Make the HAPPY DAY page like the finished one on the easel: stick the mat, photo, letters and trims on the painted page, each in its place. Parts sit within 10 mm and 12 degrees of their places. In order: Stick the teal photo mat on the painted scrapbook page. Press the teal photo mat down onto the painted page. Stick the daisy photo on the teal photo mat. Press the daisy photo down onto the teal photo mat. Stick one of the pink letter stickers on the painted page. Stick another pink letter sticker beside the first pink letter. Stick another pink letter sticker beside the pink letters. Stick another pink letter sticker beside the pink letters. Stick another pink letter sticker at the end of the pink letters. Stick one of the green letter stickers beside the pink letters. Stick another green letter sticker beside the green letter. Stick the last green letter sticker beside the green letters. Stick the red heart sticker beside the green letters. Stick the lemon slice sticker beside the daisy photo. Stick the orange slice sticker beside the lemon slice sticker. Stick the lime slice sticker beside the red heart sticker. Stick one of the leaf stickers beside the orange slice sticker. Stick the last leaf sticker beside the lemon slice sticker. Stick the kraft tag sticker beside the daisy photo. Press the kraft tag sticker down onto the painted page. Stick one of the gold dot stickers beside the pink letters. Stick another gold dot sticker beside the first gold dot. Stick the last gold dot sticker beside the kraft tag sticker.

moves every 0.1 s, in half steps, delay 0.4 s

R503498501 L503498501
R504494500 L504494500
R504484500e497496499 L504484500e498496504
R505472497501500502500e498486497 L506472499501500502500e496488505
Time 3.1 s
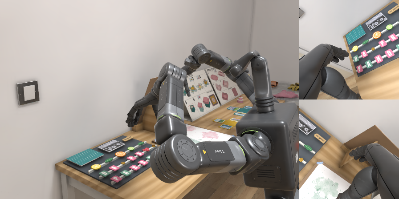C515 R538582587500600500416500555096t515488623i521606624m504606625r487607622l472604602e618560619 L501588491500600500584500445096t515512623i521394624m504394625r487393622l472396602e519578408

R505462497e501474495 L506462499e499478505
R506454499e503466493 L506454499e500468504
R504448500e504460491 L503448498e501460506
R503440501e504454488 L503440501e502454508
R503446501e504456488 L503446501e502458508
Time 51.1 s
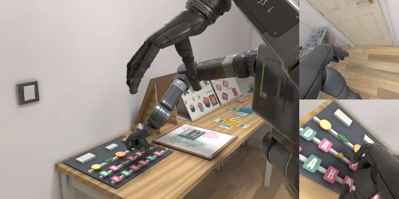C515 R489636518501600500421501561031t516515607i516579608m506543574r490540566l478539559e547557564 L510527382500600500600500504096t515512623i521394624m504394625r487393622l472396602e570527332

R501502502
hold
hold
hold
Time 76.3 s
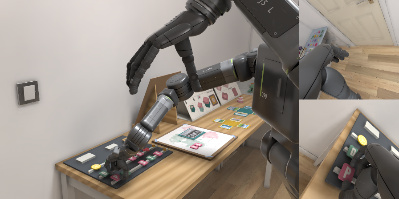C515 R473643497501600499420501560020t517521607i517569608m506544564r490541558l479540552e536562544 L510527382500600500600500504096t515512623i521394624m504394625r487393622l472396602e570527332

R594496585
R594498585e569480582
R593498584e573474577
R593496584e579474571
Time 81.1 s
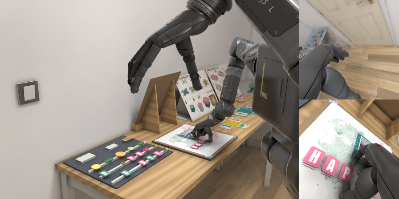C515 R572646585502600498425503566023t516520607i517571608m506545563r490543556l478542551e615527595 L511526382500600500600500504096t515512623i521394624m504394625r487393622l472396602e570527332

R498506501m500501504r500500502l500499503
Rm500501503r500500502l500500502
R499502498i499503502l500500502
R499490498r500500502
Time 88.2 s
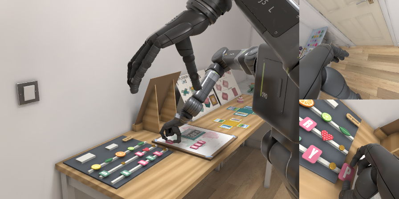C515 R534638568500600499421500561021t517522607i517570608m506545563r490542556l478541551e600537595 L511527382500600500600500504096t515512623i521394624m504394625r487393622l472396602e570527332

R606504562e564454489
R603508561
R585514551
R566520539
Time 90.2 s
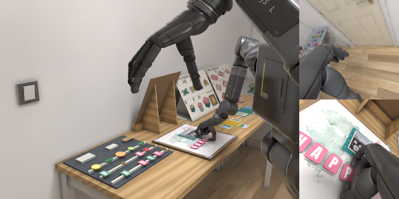C515 R577648593500600500419500559021t515522607i517570608m506545563r490542556l478541551e619527594 L511526382500600500600500504096t515512623i521394624m504394625r487393622l472396602e570527332

R500500500t500501500i500499500
R500492500t500499500i500501500
R502484496499500498500t500498500i500502500
R519482481495500491500t500497500i500503500
R537488468489500486500t499494501i499507500m500499504r500498502l500499502
R532502471490500487500t500495501m500498507r500498506l500498505
R514514484t500497500i499505500m500499509l500499504
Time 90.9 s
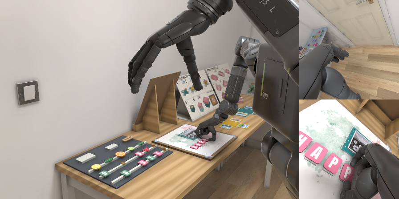C515 R577647593500600499419501559022t515521607i517571608m506545563r490542556l478541551e620526594 L511526382500600500600500504096t515512623i521394624m504394625r487393622l472396602e570527332

R500514496t501499500
Rm500501505r500500502l501500502
Rr500500502
R499502498i499503502r500500502l500500502
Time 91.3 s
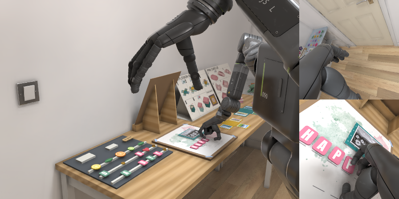C515 R582646589507600494420509559030t515516608i516577608m506543568r490540560l478540554e621524594 L511526382500600500600500504096t515512623i521394624m504394625r487393622l472396602e570527332

R498492497r500500502l500500502
R495478496i499504503r500500502
R478464487502500499500r500500502
R458456477503500501500i500499500l501500501
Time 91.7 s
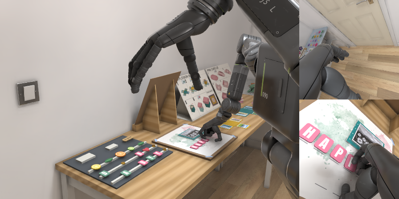C515 R582647589507600494420509559030t516515607i516576606m506544574r490540563l479540557e621524594 L511526382500600500600500504096t515512623i521394624m504394625r487393622l472396602e570527332

R430464458502500503500
R412478451
R397490443502500503500
R397496443
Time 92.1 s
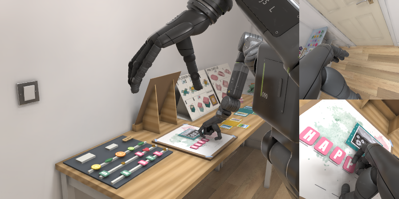C515 R578641586507600495420509559032t516515607i515580609m506544574r490540566l478540559e623521593 L511526382500600500600500505096t515512623i521394624m504394625r487393622l472396602e570527332

R399498442502500503500
R400498444502502503500
R400498444
R399500442502500503500
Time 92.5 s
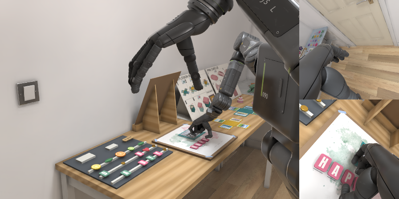C515 R563638578505600496420507559031t516515607i516578608m506544574r490540566l479539559e614527595 L511526382500600500600500504096t515512623i521394624m504394625r487393622l472396602e570527332

R400500444504500502500
R400502444504500502500
R401502445502502503500
R407506447e414542470
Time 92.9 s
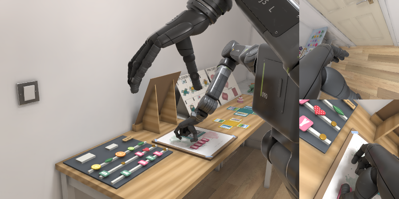C515 R543639567504600497420505560031t516515607i516578608m506544574r490540566l479539559e600538595 L511526382500600500600500504096t515512623i521394624m504394625r487393622l472396602e570527332

R425514457502500503500
R445522468
R473524483
R491518494
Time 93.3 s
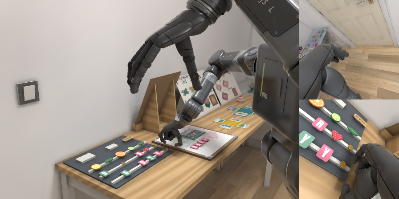C515 R523639556502600498420502561031t516515607i516578608m506544574r490540566l479539559e584548591 L511527382500600500600500504096t515512623i521394624m504394625r487393622l472396602e570527332

hold
hold
hold
hold
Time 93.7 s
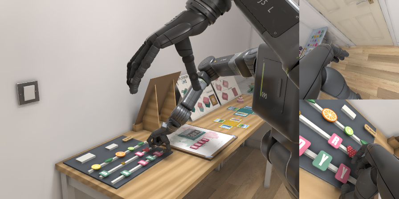C515 R514644550501600499420501560031t516515607i516578608m506544574r490540566l479539559e576553587 L511527382500600500600500504096t515512623i521394624m504394625r487393622l472396602e570527332

hold
hold
R499498498
hold
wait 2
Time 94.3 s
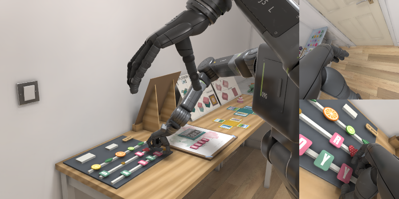C515 R514644550501600499420501560031t516515607i516578608m506544574r490540566l479539559e576553587 L511527382500600500600500504096t515512623i521394624m504394625r487393622l472396602e570527332

R500508500t500502499i500498499
R498514501t501504499i501495500
R500512500t501504499
Rt501505500i501495500
R502500499t500504500i500495500
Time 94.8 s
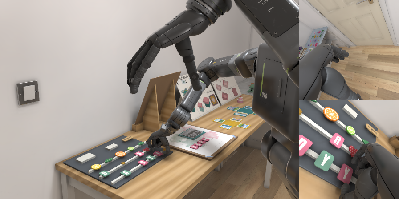C515 R514645550501600499420501560030t516516607i516578608m506544574r490540566l479539559e576553587 L511527382500600500600500504096t515512623i521394624m504394625r487393622l472396602e570527332

Rt500503500i500495500
Rt500497500i501495500
Rt500498499i500499499
Rt500501499i501497498m500500499r500500499l500500499
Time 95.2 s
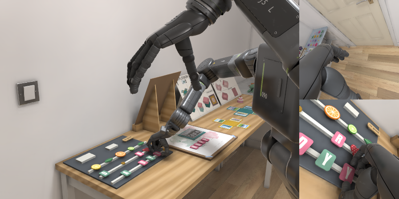C515 R513647550501600499420501560022t517521607i517572608m506544574r490540566l479539559e575554586 L511527382500600500600500504096t515512623i521394624m504394625r487393622l472396602e570527332

Rt500503499i500497498m500500497r500500497l500500497
Rt500503500
Rt500504499i500495499m500500497r500500497
Rt500504499i501494499m500500497r500500497l500500498
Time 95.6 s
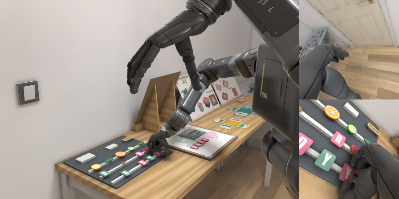C515 R513647551501600499420501560022t517520606i517569607m506544574r490540566l479540559e575554586 L511527382500600500600500504096t515512623i521394624m504394625r487393622l472396602e570527332

Rt500505499i501493498m500500497l501501498
Rm500500497r500500497l501501498
R500498500
R500492500m500500497r500501497l500500498
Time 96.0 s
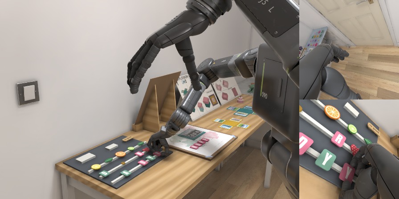C515 R513646550501600499420501560021t517522607i517570608m506544570r490540562l479540556e575554586 L511527382500600500600500504096t515512623i521394624m504394625r487393622l472396602e570527332

R501484502
R511470507
R526462519m500501497r500501498l500501498
R552464539
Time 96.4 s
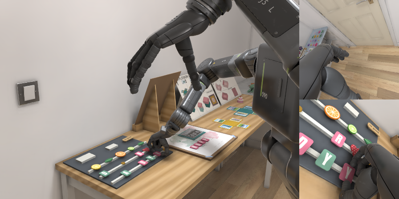C515 R513646550501600499420501560021t517521607i517570608m506544567r490540559l479541554e575554586 L511527382500600500600500504096t515512623i521394624m504394625r487393622l472396602e570527332

R573474554
R587486562r499501499
R591492564
R592496566
